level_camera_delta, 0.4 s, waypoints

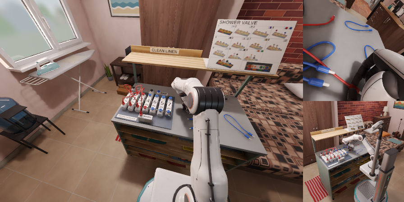R 325 684 577, 1 100 0, 83 -1 -56, 0, tips 25 53 154, 26 80 156, 9 64 89, -14 61 79, -31 59 72. Base. Head 14 43. Camera 1541, 0 69 73, 100 0 0

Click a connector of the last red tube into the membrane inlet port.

R500500500500500500502t500497500i499503500m500500500r500500500l501499501 B500500500
